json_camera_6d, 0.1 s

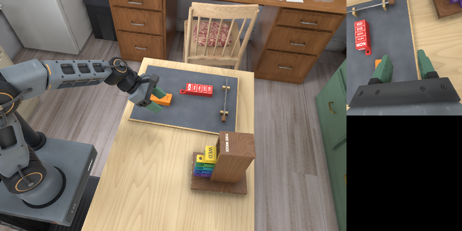R -51 -49 878, 73 49 48, -18 81 -56, 54. Base. Camera 809, 1 -56 -83
{"arm": {"position": [-0.051, -0.049, 0.878], "rotation": [0.662, -0.321, -0.677, -0.178, 0.810, -0.558], "gripper": 0.054}, "base": [0.000, 0.000, 0.000]}

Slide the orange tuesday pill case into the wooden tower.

{"arm": {"position": [-0.078, -0.076, 0.916], "rotation": [0.665, -0.305, -0.681, -0.195, 0.810, -0.553], "gripper": 0.054}, "base": [0.000, 0.000, 0.000]}
